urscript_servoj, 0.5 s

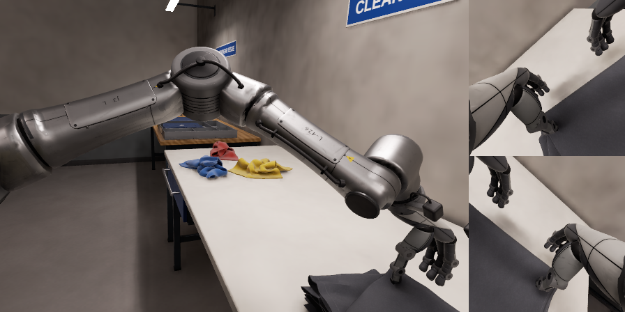R joints 96 44 -93 60 -88 56 -146, 797 -133 898, -9 -1 -100, 99 8 -9, 70, tips 12 7 134, 25 94 135, 7 94 135, -11 95 131. L joints 111 32 -117 77 94 -42 66, 807 49 899, -9 0 -100, -99 9 9, 70, tips 12 -8 134, 25 -94 135, 7 -94 135, -11 -94 131. Torso joints 573. Base. Camera 333 -256 1227, 33 91 -24, 94 -33 3
servoj([1.6793, 0.7675, -1.6196, 1.0423, -1.5350, 0.9749, -2.5525]) # right
rq_move(82) # right
set_thumb([0.012, 0.007, 0.134]) # right
set_index([0.025, 0.094, 0.135]) # right
set_middle([0.007, 0.094, 0.135]) # right
set_ring([-0.011, 0.095, 0.131]) # right
servoj([1.9364, 0.5585, -2.0481, 1.3428, 1.6373, -0.7368, 1.1443]) # left
rq_move(83) # left
set_thumb([0.012, -0.008, 0.134]) # left
set_index([0.025, -0.094, 0.135]) # left
set_middle([0.007, -0.094, 0.135]) # left
set_ring([-0.011, -0.094, 0.131]) # left
set_torso([0.573])
set_base([0.000, 0.000, 0.0000])

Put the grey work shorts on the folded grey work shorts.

servoj([1.6780, 0.7485, -1.6123, 0.9948, -1.5288, 0.9744, -2.5827]) # right
set_thumb([0.012, 0.008, 0.134]) # right
set_middle([0.006, 0.093, 0.135]) # right
set_ring([-0.011, 0.094, 0.131]) # right
servoj([1.9256, 0.5440, -2.0344, 1.2926, 1.6485, -0.7478, 1.1088]) # left
rq_move(84) # left
set_thumb([0.011, -0.008, 0.134]) # left
set_middle([0.007, -0.094, 0.136]) # left
